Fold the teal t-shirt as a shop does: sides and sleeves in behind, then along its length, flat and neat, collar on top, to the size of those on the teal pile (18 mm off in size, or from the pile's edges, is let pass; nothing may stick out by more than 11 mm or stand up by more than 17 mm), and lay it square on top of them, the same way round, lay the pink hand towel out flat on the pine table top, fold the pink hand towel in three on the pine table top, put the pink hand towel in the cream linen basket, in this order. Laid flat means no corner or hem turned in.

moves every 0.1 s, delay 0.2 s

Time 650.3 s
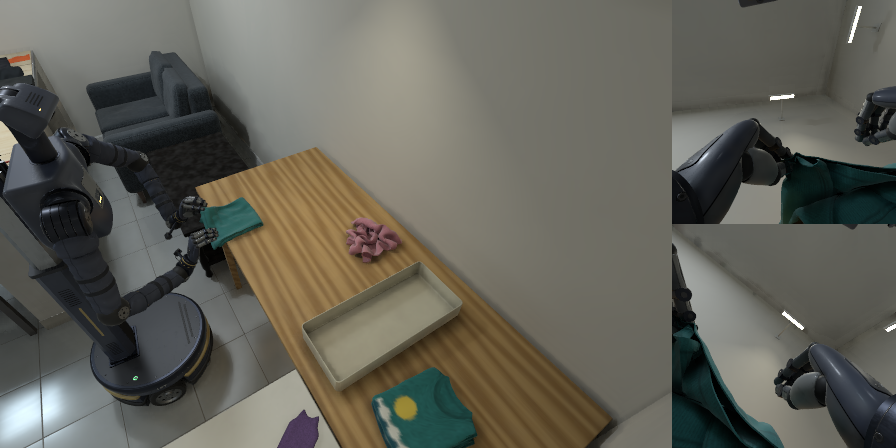C544 R380756508583485553488401491000t515543624i522554626m504552625r487552622l472554610e321754416 L359756543599489487512599507000t514459625i522449626m502450625r487453622l473451609e278731594

R488503494502500497500i498524498l502519496
R488504495502500497500i499511498m501512498r501511498l502510496
R489503496502500498500
R489504498502500498500
R488506501502500497500
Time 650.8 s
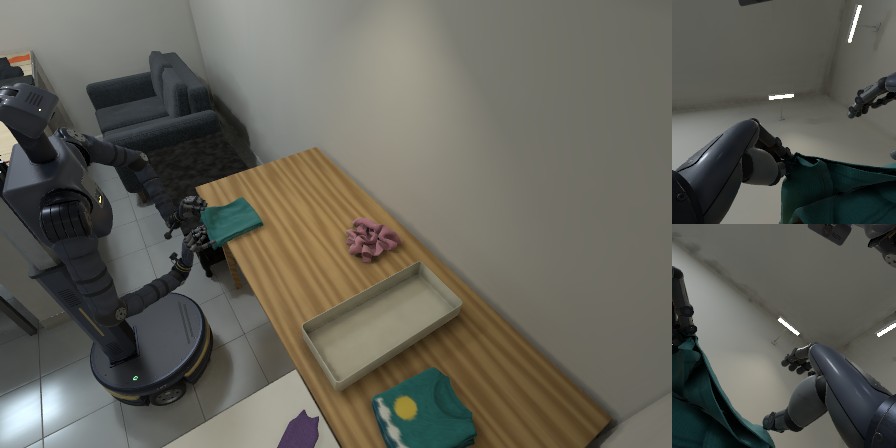C544 R373758505582480553483402489079t515499624i521593626m504593626r488594622l471592608e319754415 L359756544599490487511599507000t514459625i522449626m502450625r487453622l473451609e278731594

R487507504501500497500
R486508506501500497500
R487508506502500497500
R488508508502500498500
R491509509502500498500
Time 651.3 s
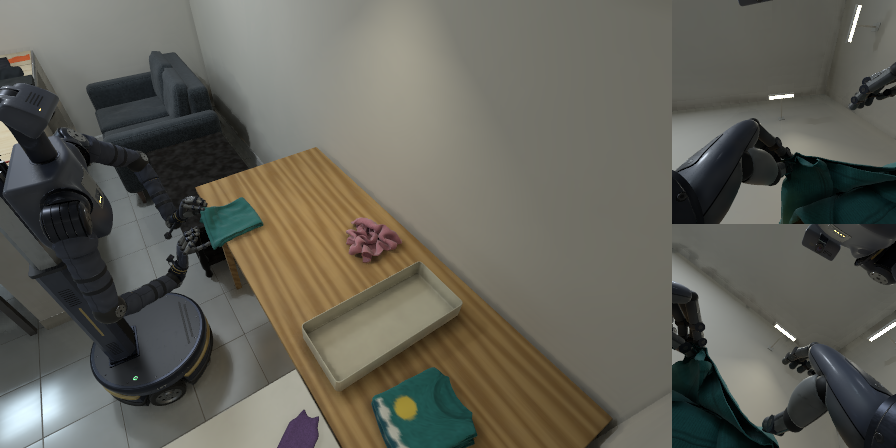C544 R366761505581474552478403486083t514498624i521596626m504596625r488596622l473593608e316755419 L359756544599490487511599507000t514459625i522449626m502450625r487453622l473451609e278731594

R493509509501500498500
R495509509
R496509509
R497509510
R499510510500500500500
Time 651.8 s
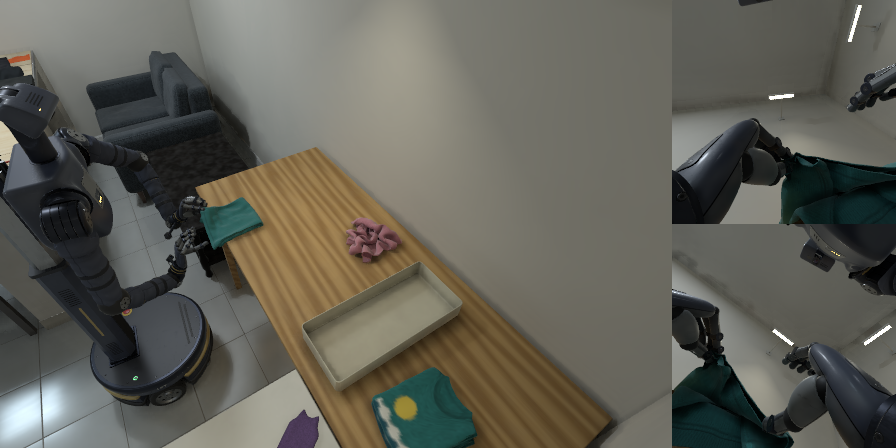C544 R361766510580469551474405483083t514498624i521596626m504596625r488596622l473593608e315757428 L359756544599490487511599507000t514459625i522449626m502450625r487453622l473451609e278731594

R500509510
R501508510
R501507508
R501505506
hold
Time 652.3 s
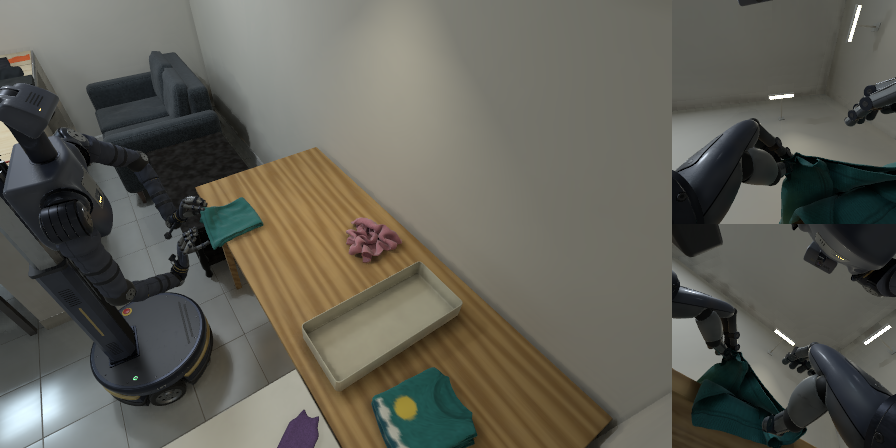C544 R361771515580469551474405483083t514498624i521596626m504596625r488596622l473593608e316757437 L359756544599490487511599507000t514459625i522449626m502450625r487453622l473451609e278731594

hold
hold
R501502495 L497504498501500498500
R501505490 L494510497502501497500
R503507485 L493516496503500495500
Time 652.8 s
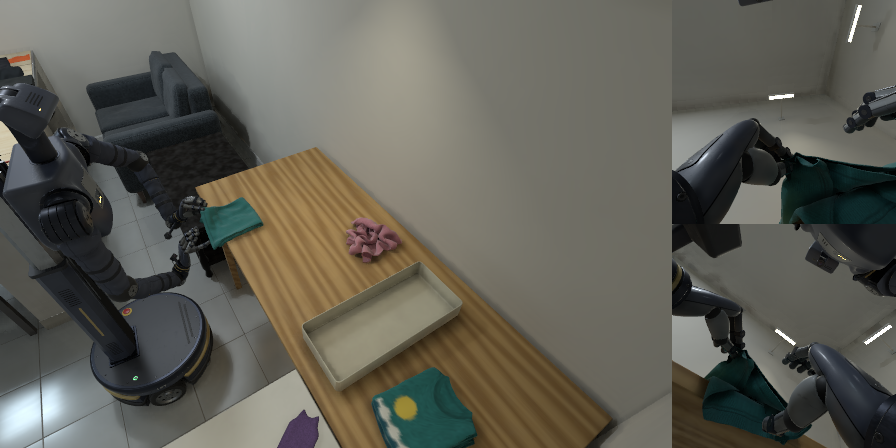C544 R361772517580469551474405483083t514498624i521596626m504596625r488596622l473593608e317757440 L359756544599490487511599507000t514459625i522449626m502450625r487453622l473451609e278731594

R505508482 L492519496504500494500
R508509482 L492522497504500494500
R511508484 L494522499504500494500
R512506487 L496518499503500496500
R510504491 L498513500502500497500
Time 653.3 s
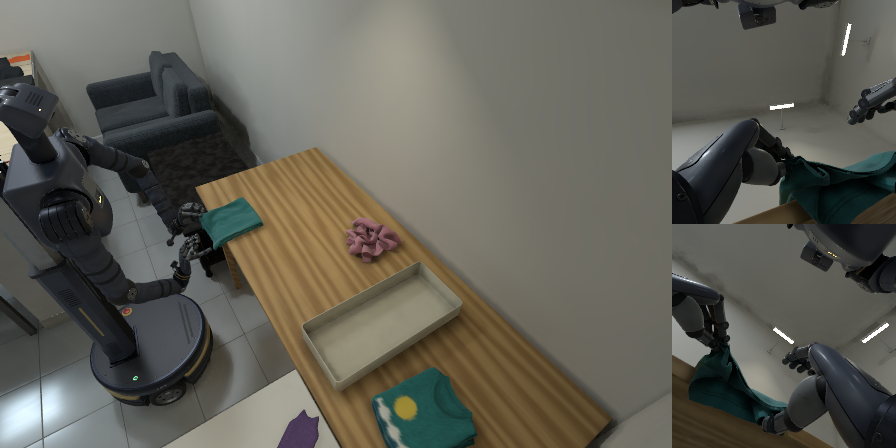C544 R363776509580469551474405483083t514498624i521596626m504596625r488596622l473593608e318757436 L355765542597481486521597513000t513459625i522449626m502450625r487453622l473451609e279737587

R505502496
R501500499 L500502500
L500500500
hold
Lt507461478m503510495
Lt504478490i498508496m502498499r499489503l496489503
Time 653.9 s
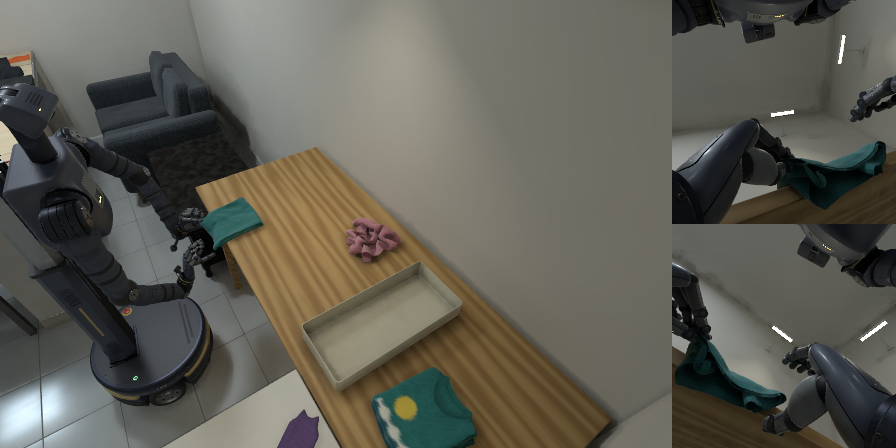C544 R367778505580469551474405483083t514498624i521596626m504596625r488596622l473593608e320757436 L354771542596476485526595516000t513459625i522449626m502450625r487453622l473451609e281741581

Lt502515502i500477503m500473503r497470504l495470503
Lt501542500i499461501m500456500r500457500l498460499
Lt502549500i499458498r501464497l503468495
Lt500534498i499474497r503480497l503483495
Lt500512498m501492499r501490498l503492497
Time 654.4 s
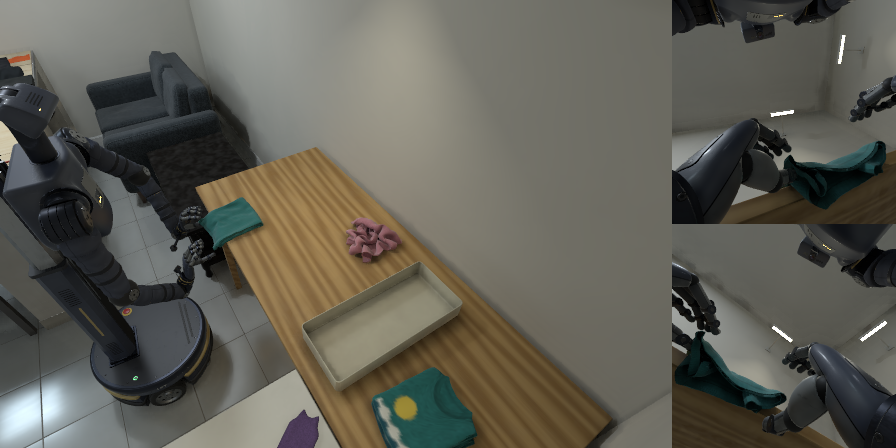C544 R367778505580469551474405483083t514498624i521596626m504596625r488596622l473593608e320757436 L354771542596476485526595517048t515482627i522421628m503417627r485418625l468417611e281740581

Ll501493497
Ll500493497
hold
hold
L499499499l500498499
L498498499
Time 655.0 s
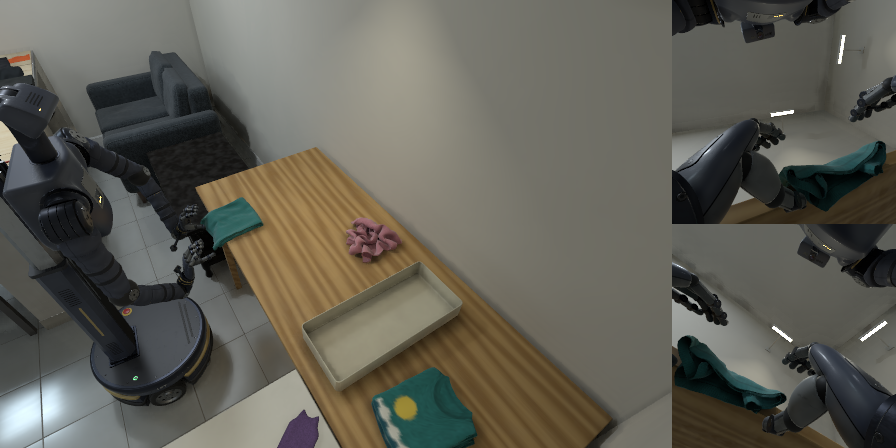C544 R367778505580469551474405483083t514498624i521596626m504596625r488596622l473593608e320757436 L354771542596476485526595516085t515503624i521403626m504403625r487402622l472404607e281740581

L496498498
L494498497
L492499496
L492499496
L492500495
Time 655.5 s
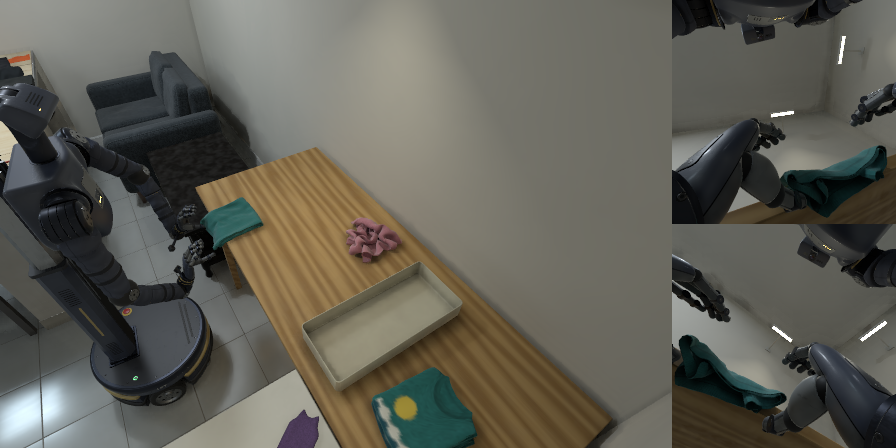C544 R367778505580469551474405483083t514498624i521596626m504596625r488596622l473593608e320757436 L352770540596476485526595516085t515503624i521403626m504403625r487402622l473404607e280740582

L491501494
L491502494
L492503494e501501497
L494503494e502502497
L496503495
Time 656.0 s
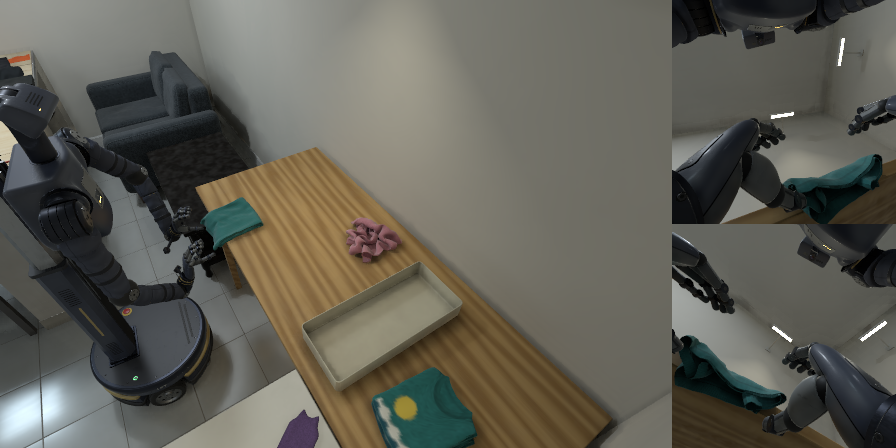C544 R367778505580469551474405483083t514498624i521596626m504596625r488596622l473593608e320757436 L347771537596477485526595517085t515503624i521403626m504403625r487402622l473405607e278741583

L497504495
L499505496
L500507496
L501508496
L501508496
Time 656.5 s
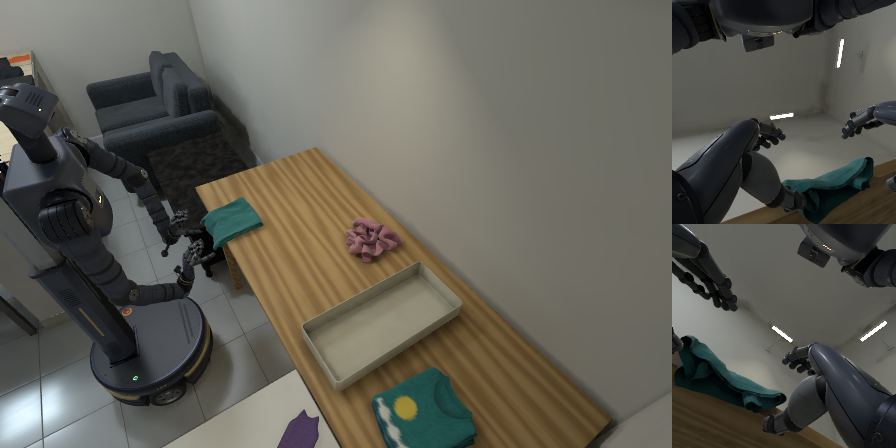C544 R367778505580469551474405483083t514498624i521596626m504596625r488596622l473593608e320757436 L345773535596476485526595517085t515503624i521403626m504403625r487402622l473405607e278742580

L501507496
L501506497
L501505498
hold
hold
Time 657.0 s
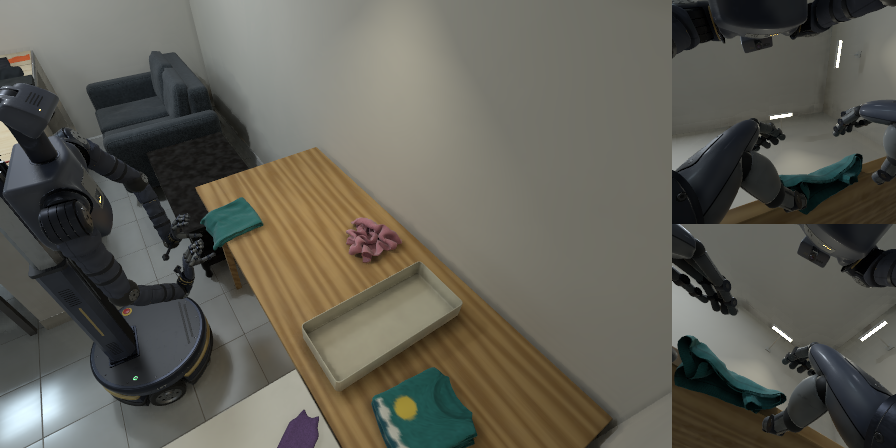C544 R367778505580469551474405483083t514498624i521596626m504596625r488596622l473593608e320757436 L346777533596476485526595517085t515503624i521403626m504403625r487402622l473405607e279745575

hold
R503500502 L503500502
R507499504 L508500505
R510499506 L513500507
R513500508 L516500509
R516499510 L519500511
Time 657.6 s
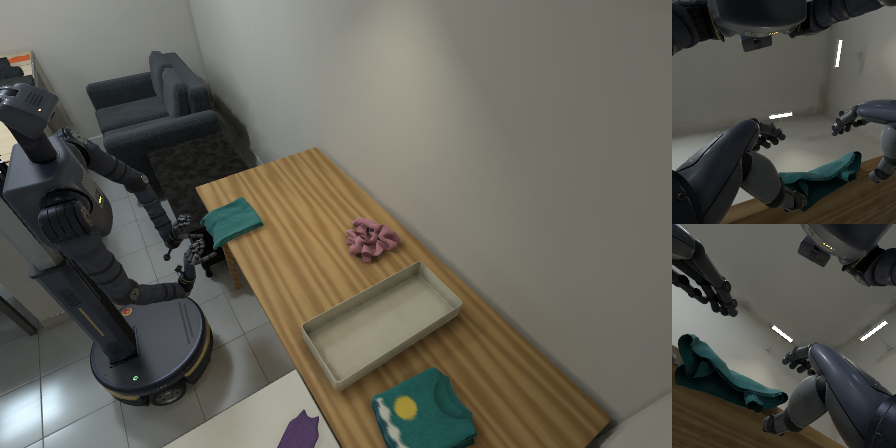C544 R369777506580469551474405483083t514498624i521596626m504596625r488596622l473593608e321757437 L347777534596476485526595516085t515503624i521403626m504403625r487402622l473405607e280745574

R517499510 L521499511
R516499510 L520499511
R514500509 L517500510
R510500507 L513500507
R507499504 L509500505
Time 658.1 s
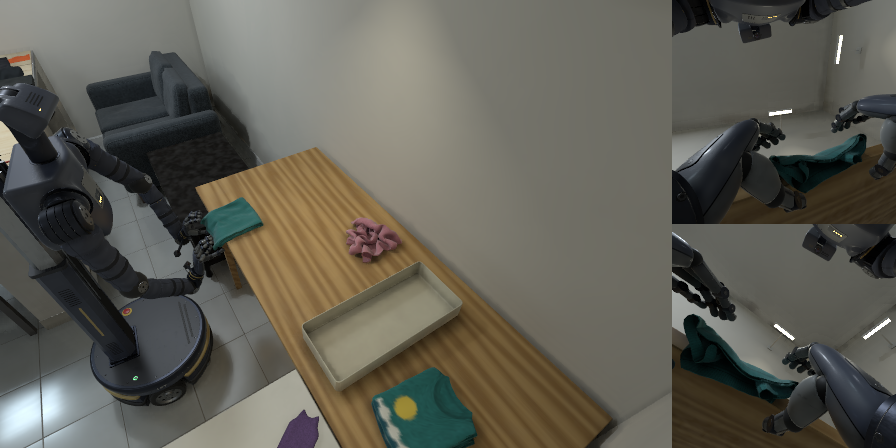C544 R377777511580469551474405483083t514498624i521596626m504596625r488596622l473593608e326756444 L358777540596476485526595517085t515503624i521403626m504403625r487402622l473405607e285744572

R504499502 L505500503
hold
hold
hold
Rt501510500i500494499m500492500r500492500l500491502 L499499500t500490501i500507500m500508500r500508500l500508502
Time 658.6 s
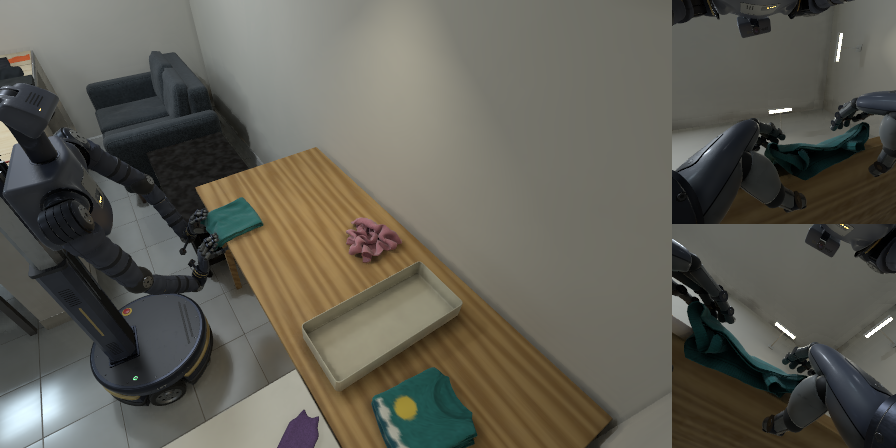C544 R380777513580469551474405483083t514498624i521596626m504596625r488596622l473593608e328755448 L362777542596476485526595516085t515503624i521403626m504403625r487402622l473405607e288745570

R500498500t501513500i500490499m500488500r500488500l500487502 L499498500t500486500i500511500m500512500r500512500l500512502
R500497500t500513500i500490500m500488500r500488500l500488501 L500497500i500511500m500512500r500512500l500513501
R499497499t500512500i500487500m500488500r500488500 L500497499t500490500i500511500m500512500r500512500l500509499
R499497499t500511500i500487500m500488500r500488500 L500497499t500489500i500511500m500512500r500512500l499503500
R500497499t500502500i500499500m500499500r500495500 L500497500t500495500i500507500m500507500r500507500
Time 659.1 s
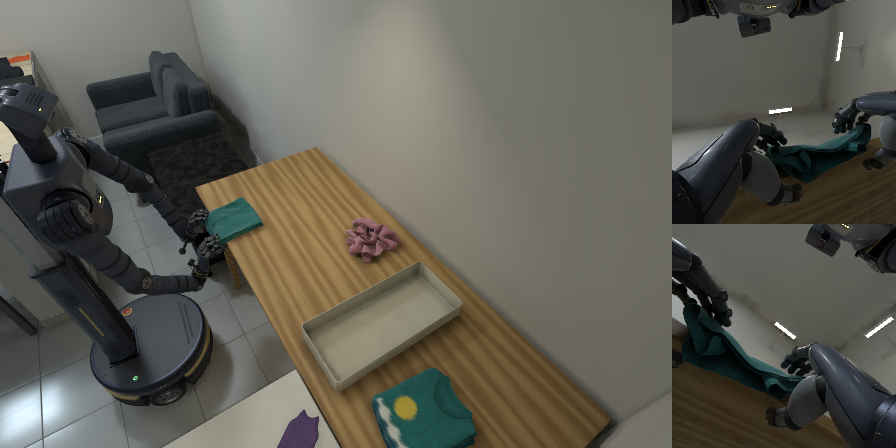C544 R380776513580469551474405483059t515511624i521585625m504584625r488584622l473579610e328755447 L362776542596476485526595516060t515490624i521415626m504415626r487415622l473419609e287744572

R500497500t501515498i499493499m500496499r500496500l500497500 L500497500t500491499i500504499m500502499r500505500l500502500
Rt502530492i499485497m500492498r500496500l500495500 L500497500t502476495i500512498m500506498r500505500l500506500
R499498500t503538487i499479495m500487497e503499497 L500497500t503463488i499519496m500511497
R500496500t502529490i500485497m500489498r500494500l500494500 L499497500t503470490i499517496m500511498r500505500l500506500
R500495499t501508498i500493499m500493499r500493500l500492500 L499495499t501477493i500508498m500507499r500506500l500506500
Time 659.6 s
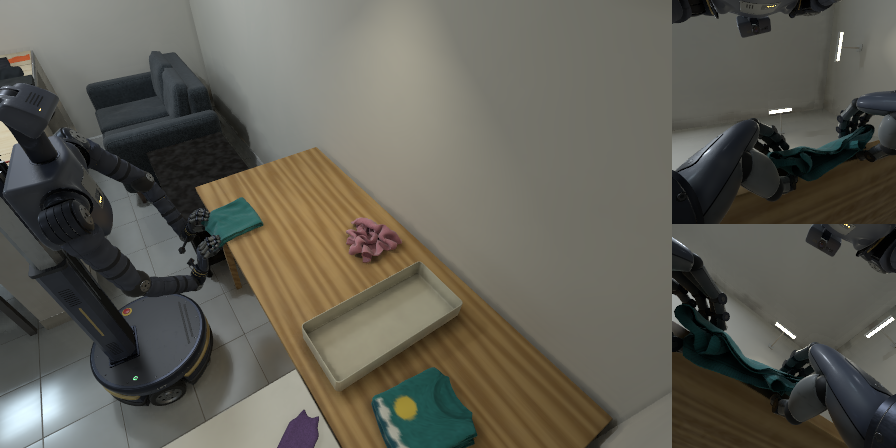C544 R380775513580470551475405483023t516532622i520567624m504572624r488573622l473575610e327756444 L362775542596477485525595517030t516474623i521430624m504427624r487427622l472424609e287743574

R498497499t500496503i500495500m500497501r500492500l500492500 L499493499t500484496i500499501m500503501r500507500l500507500
R498497499t499493504i500497500r500494500l500494500 L499492499t500488497i500497502r500507500l500506500
R499497500t499493503i500498500r500495500l500495500 L500493499t500489498i500497502r500506500l500505500
R500497499t499494503i500500501m500499501 L500494499t499489498i500497501
R500497499t499495502r500497500 L501494499t499490498i501497501m500500501
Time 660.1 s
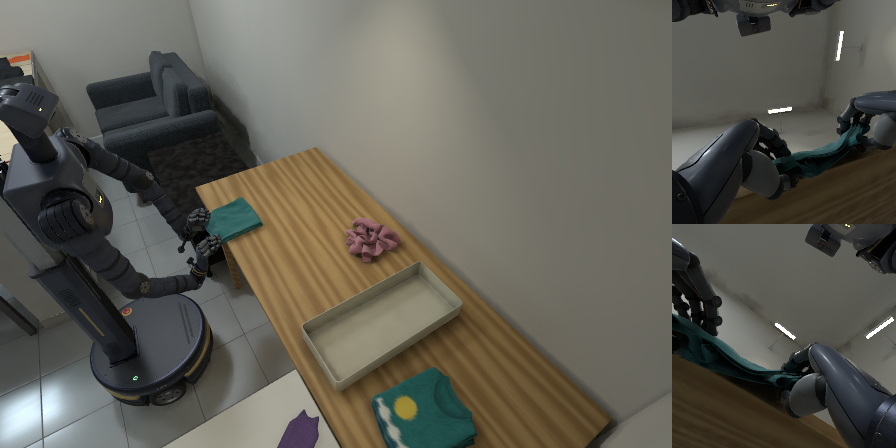C544 R380773513580469551474405483008t516540621i521562624m504564624r488563622l473565610e328756442 L361774542596477485525595516025t516477625i520439623m504435624r487436622l472434609e286742575

R499497499t499495502i500501501l500498500 L501494499t499490498l500501500
R499497499m500499500r500498500l500498500 L502495499t499489499i500498501
Rr500498500l500498500 L502496500t499489498
Li500498500m500499500
Rt500499500l500499500 Lt499488498
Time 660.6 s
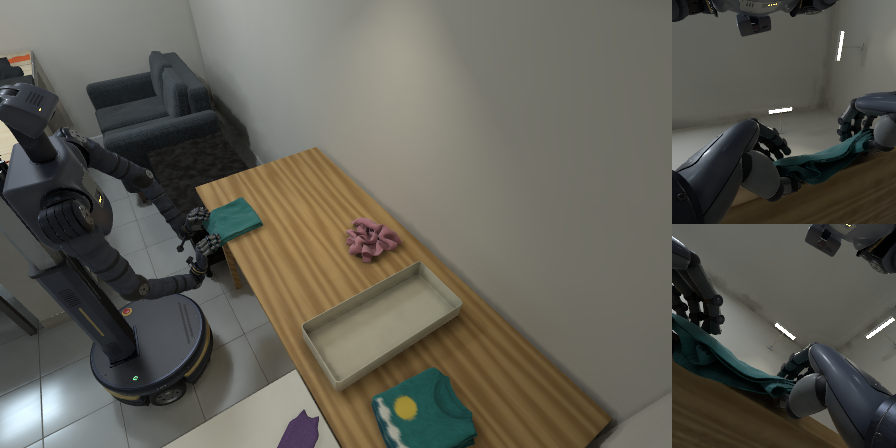C544 R380771513580469551474405483015t515533624i521563625m504563625r488559622l472561610e327756440 L361772542596477485525595516033t516483626i521435625m504435625r487438622l472436609e286741577

hold
Lt498488499
hold
hold
R500499500t500499500
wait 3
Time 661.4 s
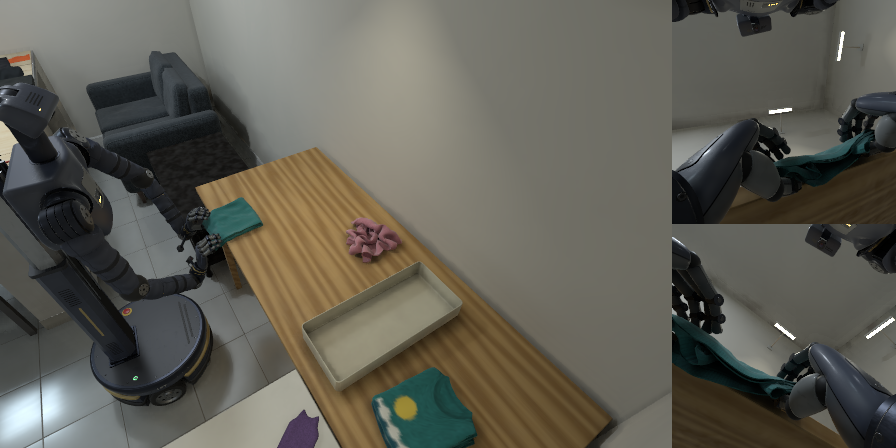C544 R380771513580469551474405483017t515531624i521563625m504562625r488558622l472560610e327756440 L361772542596477485525595516035t517484626i521433625m504434625r487438622l472437609e286741577

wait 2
L499499498
L497500497
R499499500 L497499498
R499498500 L497498499
L499496499
R499498499 L500495500
L501495501
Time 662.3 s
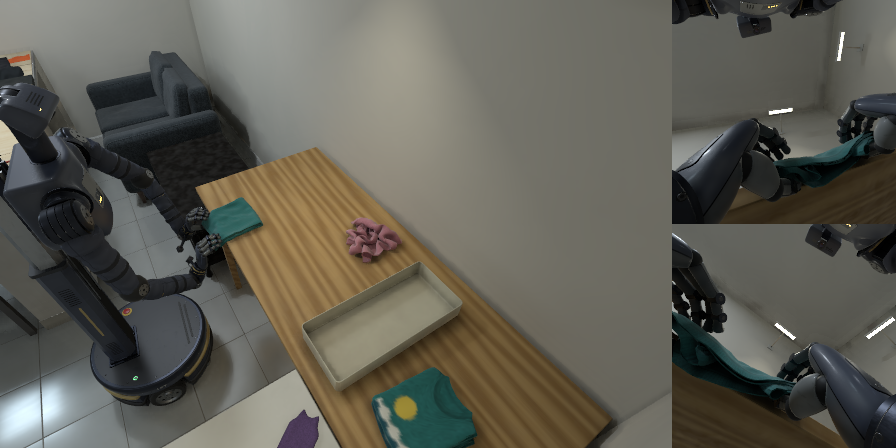C544 R380771513580469551474405483017t515531624i521563625m504562625r488558622l472560610e327756439 L361772541596477485526595516036t515485626i521433625m504434625r487438622l472437609e286741577

R500498499 L502495501
L503496501t499485498
Lt498490498i500494500m500493500r501490500l500490500
Lt498488497
L502497500t497486497m500494500r500490500l501490500
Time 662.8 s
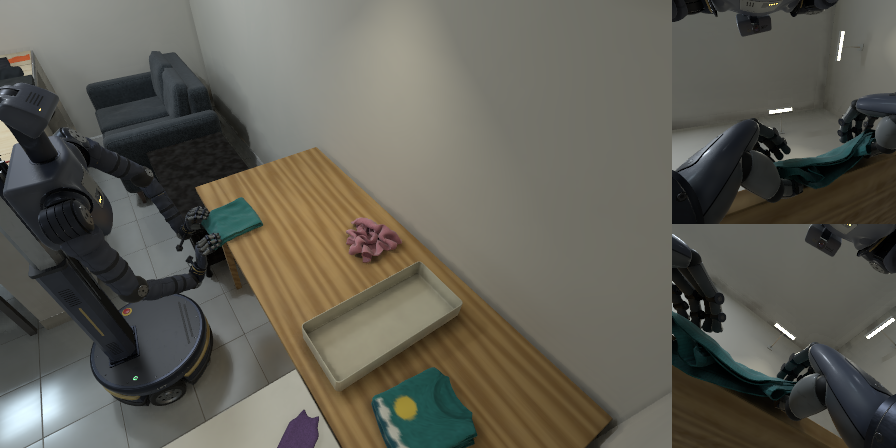C544 R380770513580469551474405483017t515531624i521563625m504562625r488558622l472560610e327756438 L361771542596478485525596516039t517488626i521433625m504434625r487438622l472437609e285741579

Lt497484497
L500500500500500500500t497482497
Lt496480497
Lt496479497
L499498500t496478497
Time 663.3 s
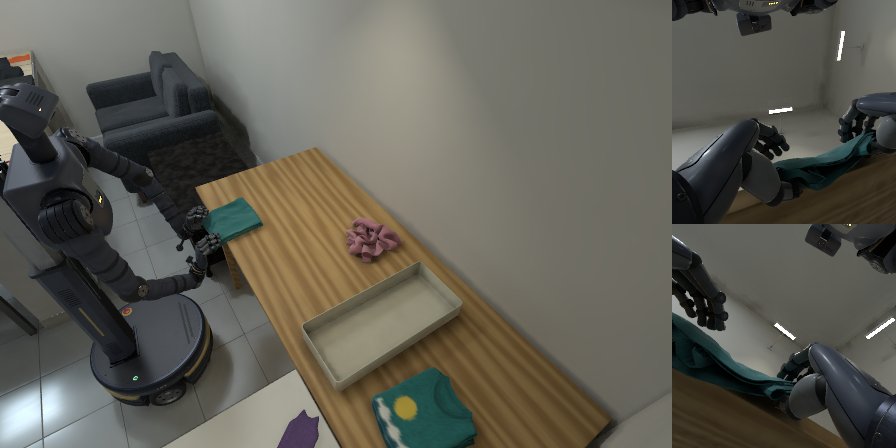C544 R380771513580469551474405483017t515531624i521563625m504562625r488558622l472560610e327756438 L361771542596478485524596516046t517488624i521427625m504427625r487427622l473425609e285741579

Lt496477497
Lt496476496
L499499500501500498500t496475496
L498503499501499497500t496474495
L497503499t496473494
L496502498t497474494
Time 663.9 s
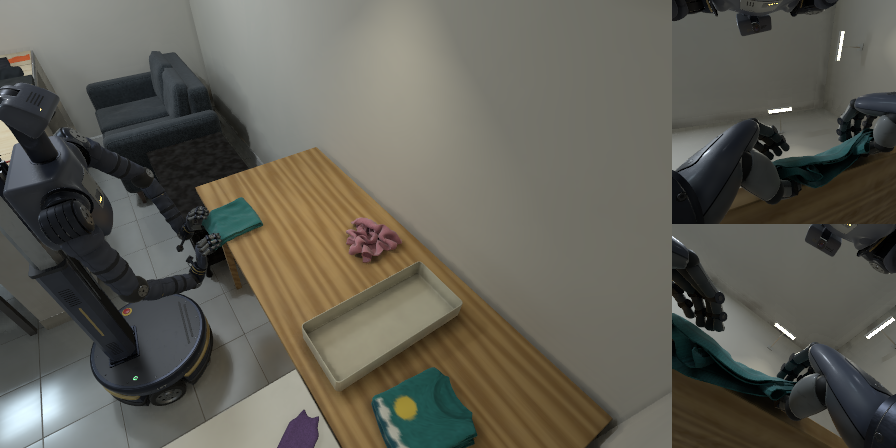C544 R380771513580469551474405483017t515531624i521563625m504562625r488558622l472560610e327756438 L361772542596477485525595516043t516485625i521427625m504427625r487426622l473425609e286741578

L494500497501500499500
L494499497t499485496
L495499498t502512503
L498496498t502518504
L499494499t502516503
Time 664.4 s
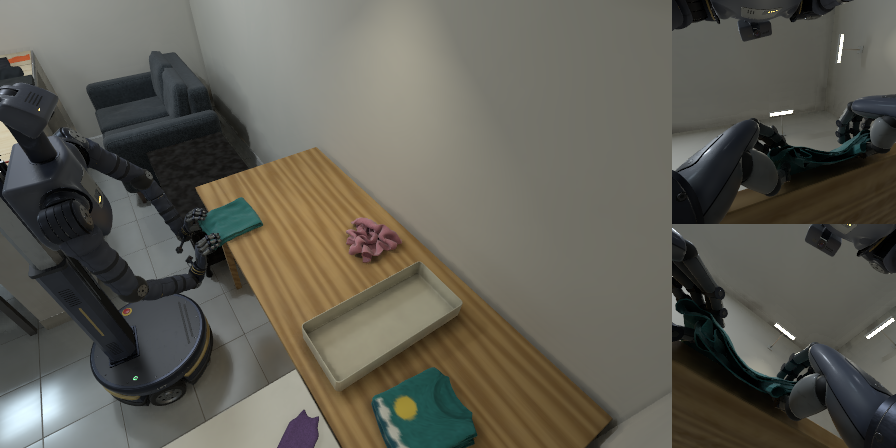C544 R380770513580469551474405483017t515531624i521563625m504562625r488558622l472560610e327756438 L359772541596475485527595517019t512461620i521427625m504427625r487426622l473425609e285742576

L499493500
L500493500t501503501
L501493501
L503494502
L504496502
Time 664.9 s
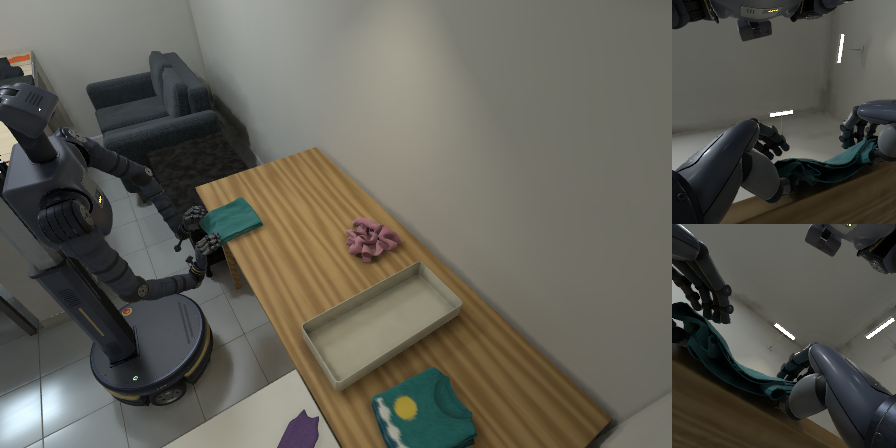C544 R380770513580469551474405483017t515531624i521563625m504562625r488558622l472560610e327756439 L359769540596476485527595517037t515479624i521427625m504427625r487426622l473425609e284740580

L503498502
hold
L501500500
hold
hold
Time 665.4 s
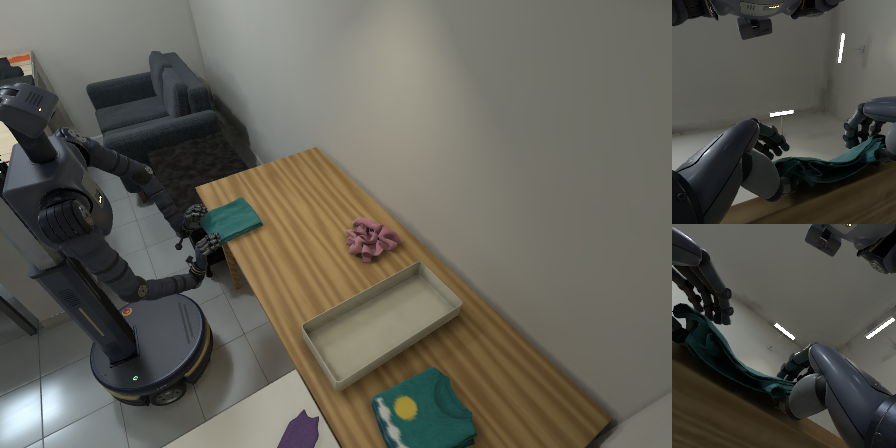C544 R380770513580469551474405483017t515531624i521563625m504562625r488558622l472560610e327756438 L360767541596476485527595517037t515479624i521427625m504427625r487426622l473425609e285739581

R499500500 Lt500497500i500501500m500502500r500503500l500501500
Rt501508498i500496499m500498500 Lt500495500i500503500m500505500r500506500l500504500
R499499500t502521493i500489496m500494498 Lt500495500
Rt504532486i500483494m500491497 L500501500t500496500i500503500m500505500r500506500l500504500
Rt504529485i499484494m500491497r500499500 Lt500496500i500503500m500505500r500506500l500505500
R500500500t504528485m500492497l500499500 L500501500t500496500i500503500m500505500r500506500
Rt504528485i499482493m500491496r500498500l500498500 L500502500t500496500i500503500m500505500r500506500l500505500
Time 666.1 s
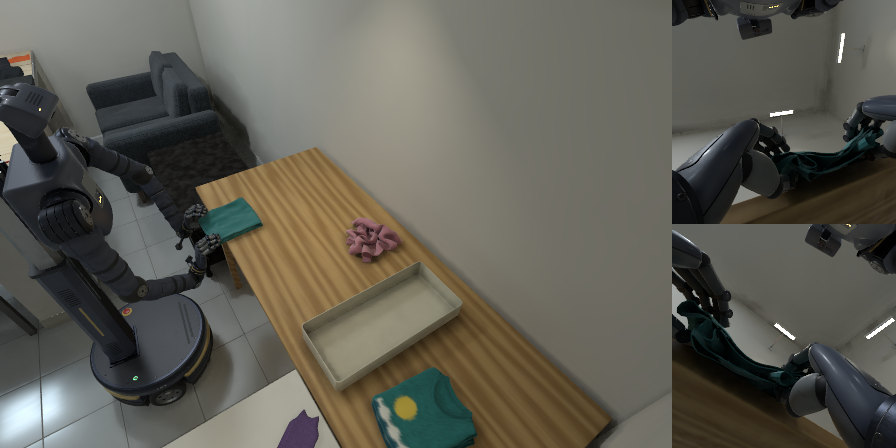C544 R380770513580469551474405483004t516540622i521559624m504559624r488558622l472560610e327756438 L360768541596476485527595517028t515474624i521430625m504432625r487433622l473429609e285739581

R500500500t504528485m501491496r500498500l500497500 L501502501t500496500i500503500m500505500r500506500l500505500
Rt504529484i500481492m501490496r500498500 L501502501t500496500i500503501m500505500r500506500l500506500
Rr500498500 Lt500496500i500503501m500505500r500506499l500506500
L500501500t500495500i500504500m500505500r500506499l500506500
Rt505529484 L501502500t499495500i500506500m500505500r500506500l500506500
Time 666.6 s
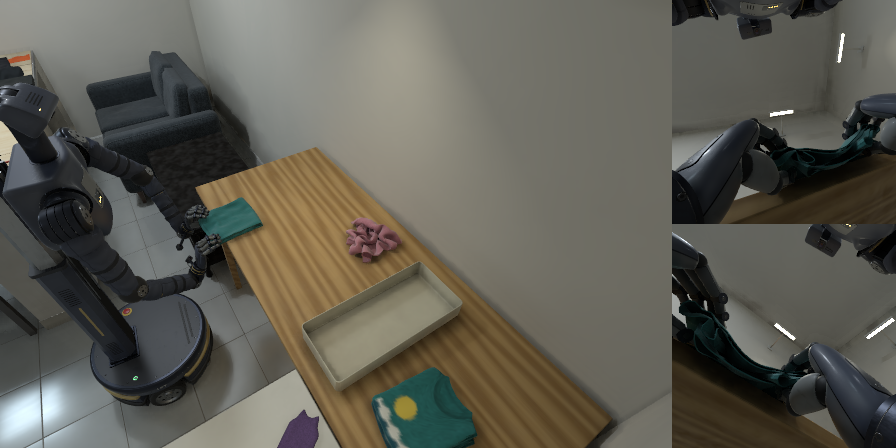C544 R380770513580469551474405483003t515542622i519559624m504559624r488556622l472557610e327756438 L361769541596476485527595517016t515468624i521435625m504440625r487442622l472437610e285740580

R500501500l500499500 Lt499495500i500506500m500505500r500505500l500506500
Ri502480492m500490496 Lt500494500i500506500m500506500r500505500l500506500
L500500500t500492499i500507499m500506499l500506500
Rr500499500 Lt500495499i500508499m500507499l500505499
Rt505530484m501490496 Lt500496498i500508499m500505498
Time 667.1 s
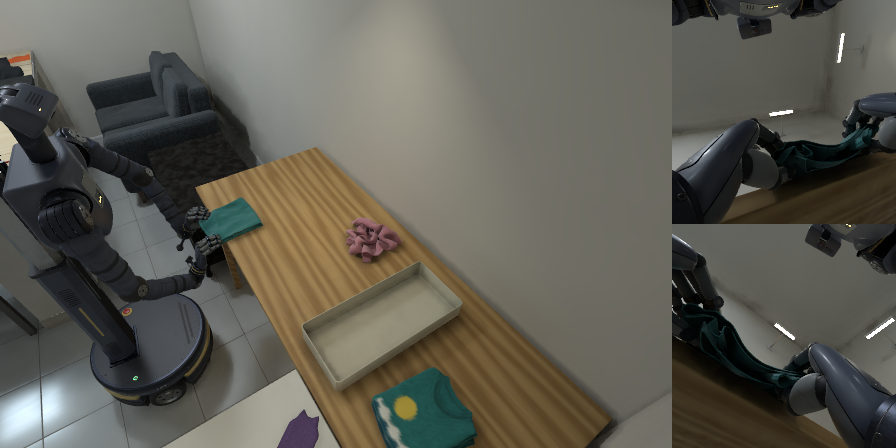C544 R380771513580469551474405483002t515542622i518560624m504558624r488555622l472556610e327756439 L361769541596476485527595517007t515465626i521441626m504445627r487451622l472446610e285740579

Li500508499m500503498
Rm501489496 Li500508498
Ri502479492r500499500l500499500 Lt502478494i499509496m501507497
Lt504464486i498516493m501511495
Rt505531483m501489495 Lt506454477i497521489m501514493
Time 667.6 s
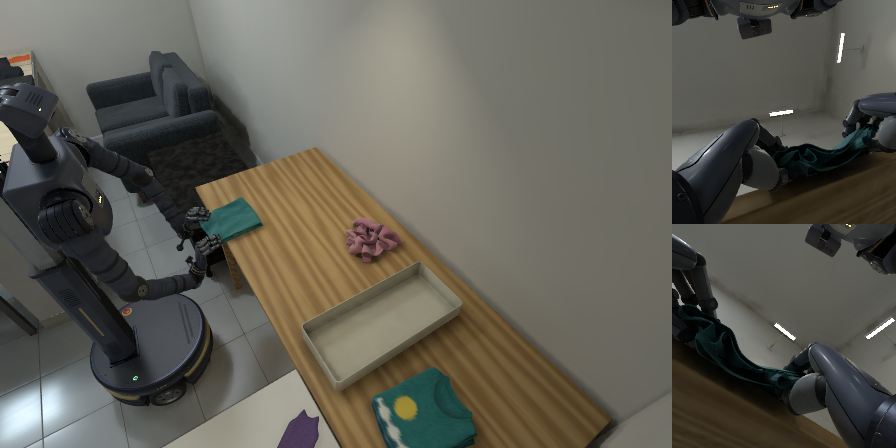C544 R380771513580469551474405483002t515542622i517560625m504558625r488554622l472556610e327756439 L361770541596476485527595517006t515469626i522447626m504447626r487453622l472451609e285740579

Rm501489495r500499500l500499500
hold
hold
Ri504479491
hold
hold
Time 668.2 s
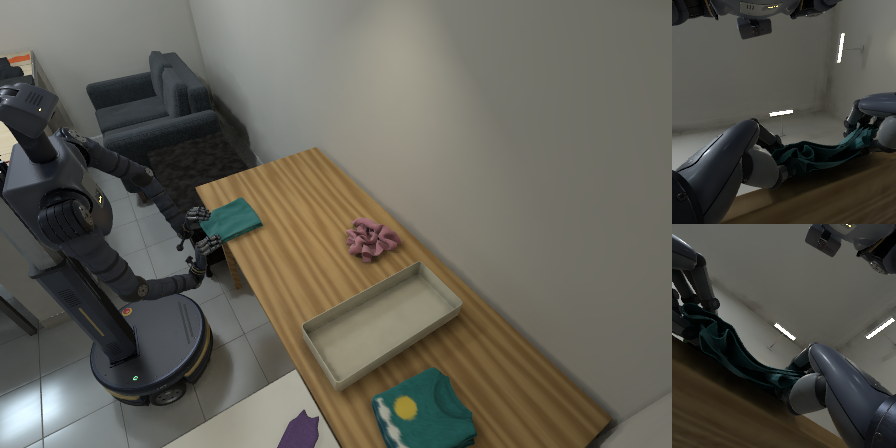C544 R380771513580469551474405483002t514541622i516559625m503557625r487553622l472554610e327756439 L361769541596476485527595517003t515465625i521446626m506447627r487453622l472451609e285740579

hold
Ri501478491
Re493501502
Re486502505
Rr500499499e484502507
Re484501508
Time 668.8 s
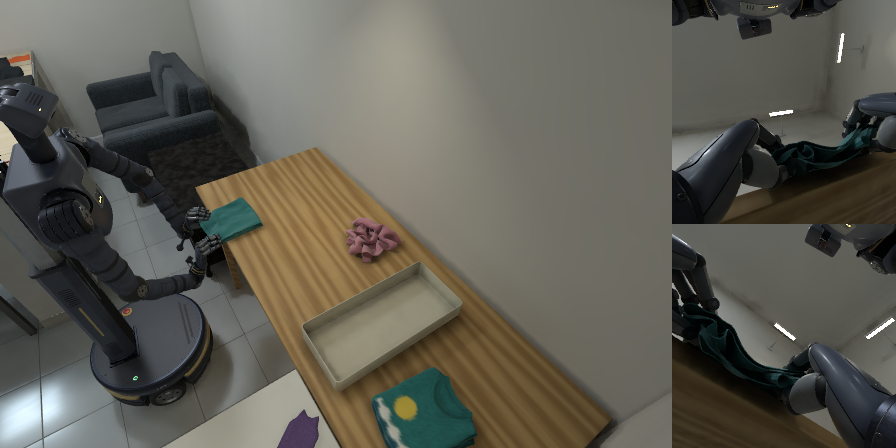C544 R380771513580469551474405483002t515541622i519559625m504557625r487553622l472554610e326756439 L361770541596476485527595517003t515465625i521446626m506447627r487453622l472451609e285740579

Re485501509
Rt505532483e485500509 L500500500
Re486500510
R500498500499499501500t505532482m501488495e486500505 L500499500499500501500
R500496500498498502500t505533482r500499500l501499500e486500497 L500497500498500503500
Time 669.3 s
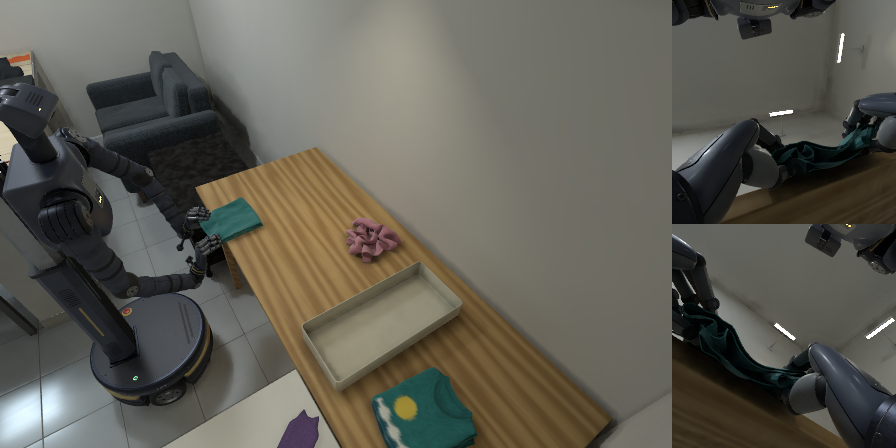C544 R380771513580469551474405483002t515541622i519559625m504557625r487552621l472554610e317757443 L361769541596476485527595517003t515465625i521446626m506447627r487453622l472451609e285740579

R500494500497498504500e485501489 L501494501497500504500
R501491500496497506500e484501482 L501492501497500506500
R502489500495495507500i501477490r500499500e484500478 L502490501496500508500t505456477i497524488m500515492
R502488500494494508500 L502488502495500509500
R503487500494494508500 L503488502494500509500
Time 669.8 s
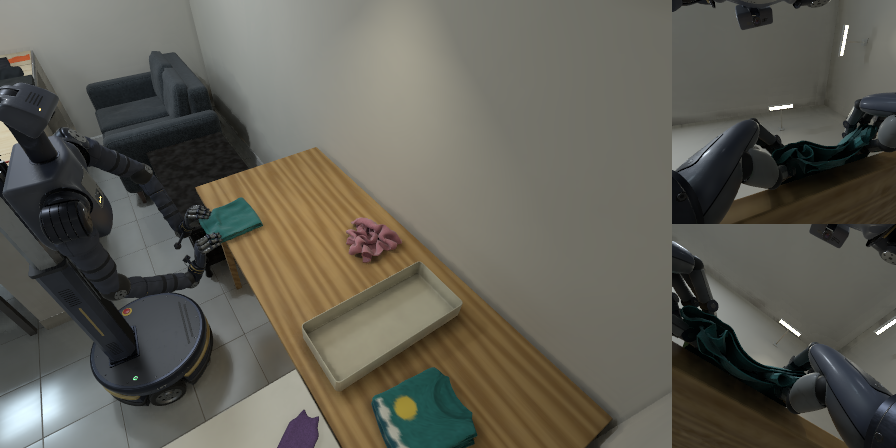C544 R380768513580477556481403487002t516541623i519559625m504557626r487552622l473553610e309757440 L361767542597481486521597513003t515465625i521446626m506447627r487453622l472451609e284738583

R503486500494494508500m501487494l500499500 L503488502494500508500i497525489
R503486501494494509500 L503487502494500508500
R503487501494495509500t503534481 L503487502494500509500t506455476i497525488m504515493
R504487501494495509500r500499500 L504487503494500509500i498526488
R504486502494495509500 L504486503494500509500
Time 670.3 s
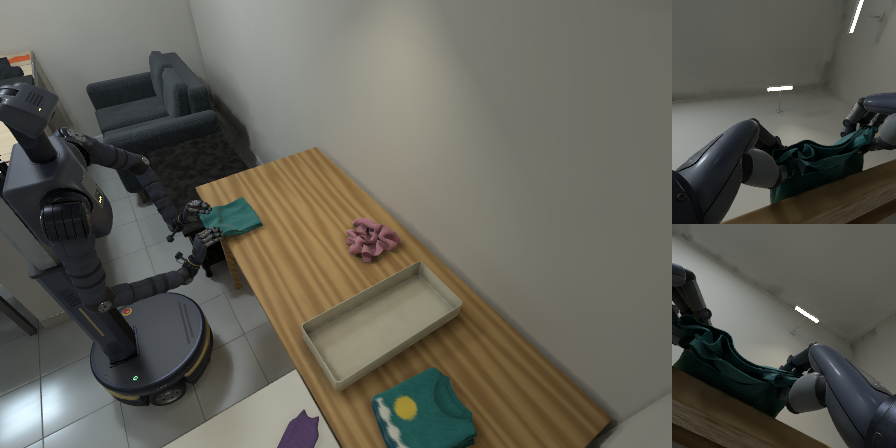C544 R382762514575496566497400497002t518541623i523558626m504557626r487551622l473552610e302756427 L363761543599496488504600502003t514465626i521446627m501449626r487453622l472451609e279733591

R505486502495495510500 L505486503494500510500t506454476
R505486502495496510500 L505486503494500510500
R506485502495496510500 L505486504494500509500t506453476m501515492
R506485503495496510500 L505486504494500509500
R506486503495496510500 L506486504494500510500
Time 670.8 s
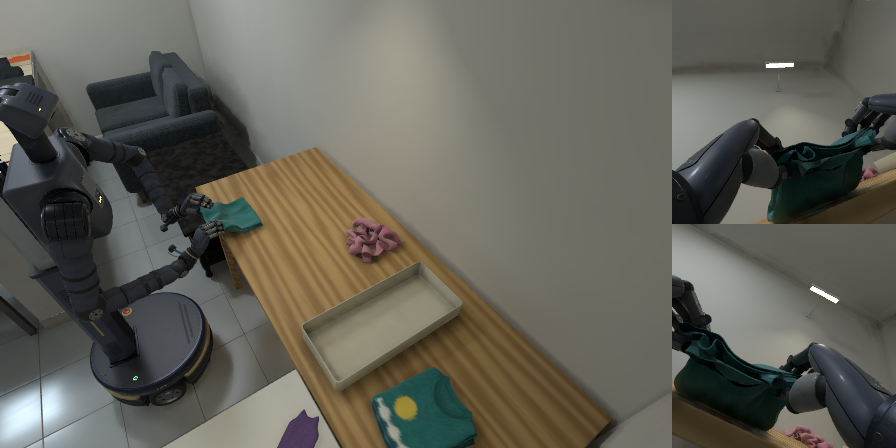C544 R384755516567517572515402509002t517541623i523558625m504556625r487550622l473552610e300754419 L366754544598513487486599490003t514466626i521448626m505449627r487453622l472451609e275726598

R507486503495497510500 L507487504494501510500t507452475
R507486503494498510500 L506487504494500510500e498486510
R507487504494499510500 L506487505494500510500
R507487505494500510500 L507487505494500510500
R507487505493500510500 L507487505494500510500
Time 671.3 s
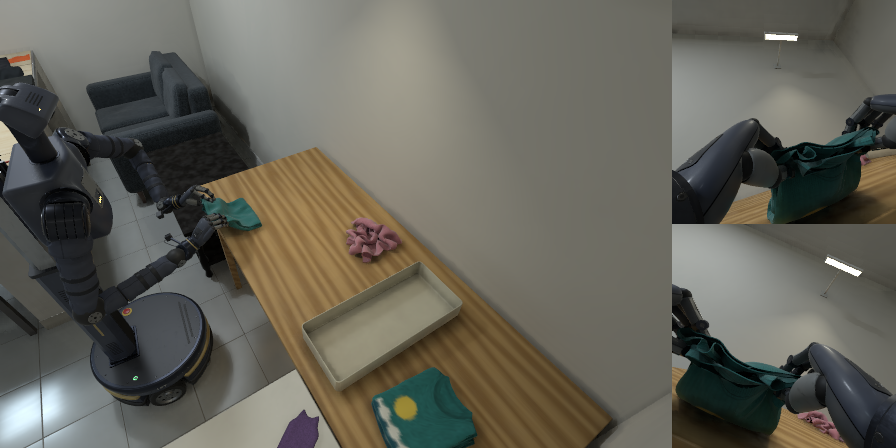C544 R387748517557537573533408521002t517541623i523558625m504556625r487550622l473552610e302754416 L369748547594529484468592479003t514466626i521448626m501450627r487453622l472451609e272719604

R507487504493500510500 L507488504494500510500
R508487504494500510500 L508488505493500510500
R509487505493500510500 L508488505493500510500
R509488506493501510500 L508488506494500510500
R509488506492501509500e517503522 L509487506494500510500e504483507
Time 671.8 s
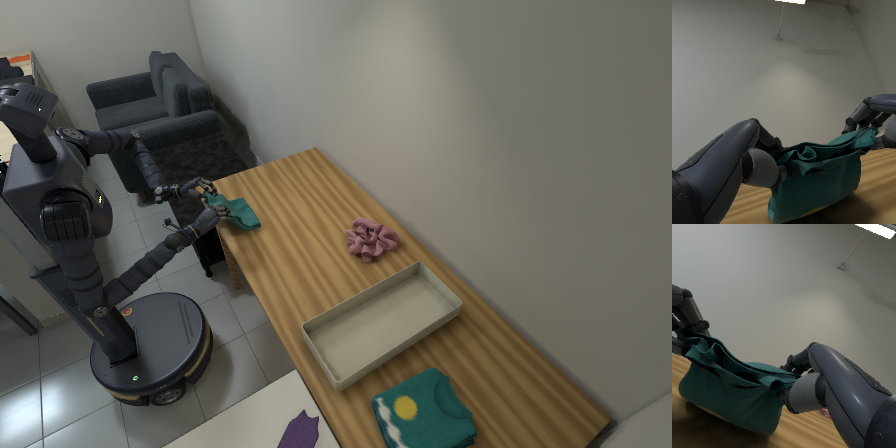C544 R391742520548556568550419532002t517540623i523558625m504556625r487550622l473552610e303756424 L373741549587545479451581468003t513466626i521448626m501450627r487453622l472451609e270712608

R509487507491502508500e526503518 L510487506494500510500e506482507
R507490504493502505500e521502513 L507491504496500507500
R503495501497501502500e509500506 L503496501
L500498500500500501500
L499499500
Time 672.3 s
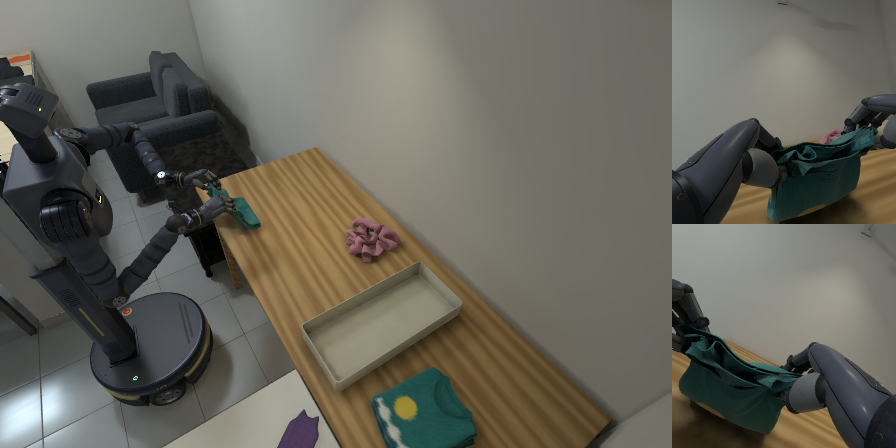C544 R396736523540572557562433541002t517540623i523558625m504556625r487550622l473552610e313757435 L377736552578557474438567460003t513466626i521448626m501450627r487453622l472451609e272705612

hold
hold
hold
R500501500
hold
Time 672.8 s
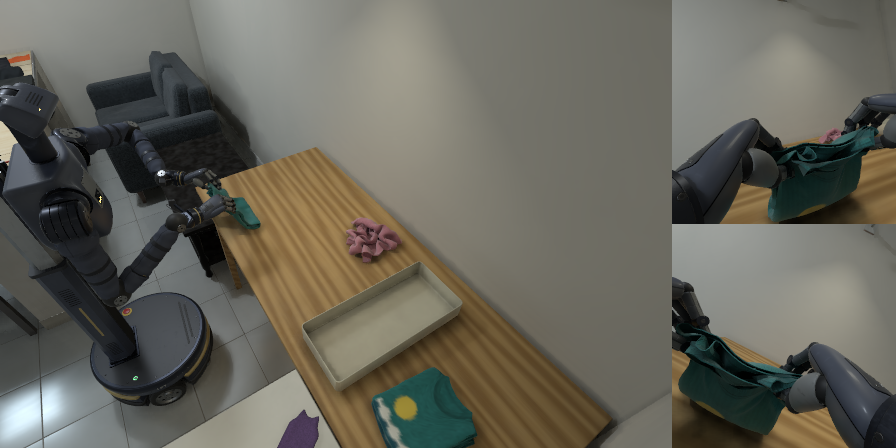C544 R396736523540572557562434541002t517540623i523558625m504556625r487550622l473552610e313757435 L377735552578557474437567460003t513466626i521448626m501450627r487453622l472451609e272704612

hold
hold
R505494504496501503500e516500509 L505495503497500504500
R509488507492502507500e533498516 L510489506495500508500
R512486508491503508500e541495518 L512487508494500510500
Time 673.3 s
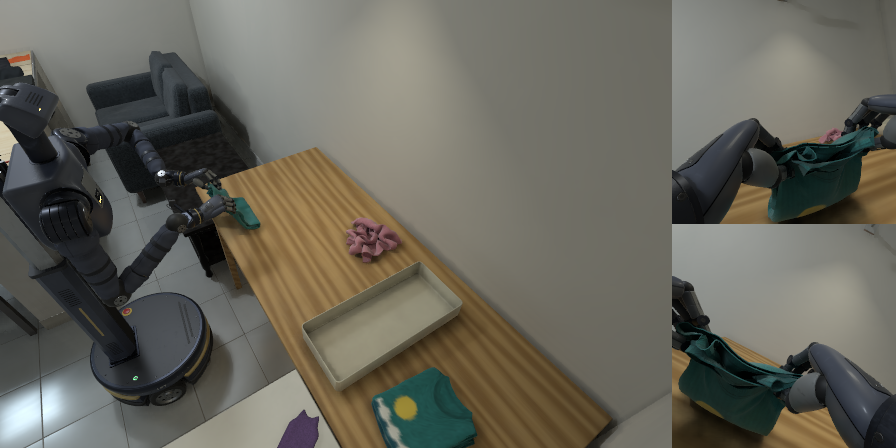C544 R396735523539574555564436542002t517540623i523558625m504556625r487550622l473552610e316757437 L378735552576558473436565459003t513466626i521448626m501450627r487453622l472451609e272703612

R512487508490503507500e543493517 L512488507494500510500
R511487508490502507500e545489517 L511487507494500510500
R511487508490502508500e545486516 L511487507494500510500
R512488508491503508500e544482516 L511488508494500510500
R512488508491503507500e542480515 L512489508494500510500
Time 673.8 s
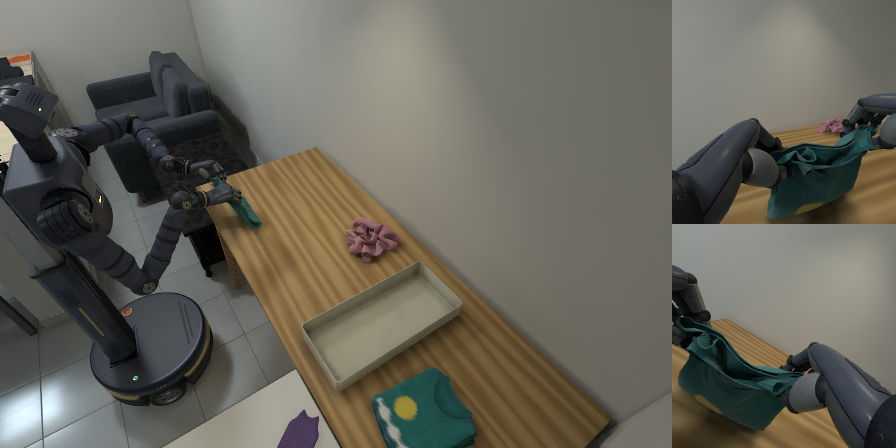C544 R402729527530587540573452549001t517540623i523557625m504556625r487550622l473552610e335754445 L383729556566567466426548453003t513466626i521448626m501450627r487453622l472451609e276694615

R511488508490502507500e541477514 L512489507494500509500
R511489507491502507500e539475513 L511489507494500509500
R511490507491501508500e535474512 L510490507494500510500
R511490508491500508500e533472512 L510490507494500510500
R511490508491501508500e531470511 L511491507494500510500
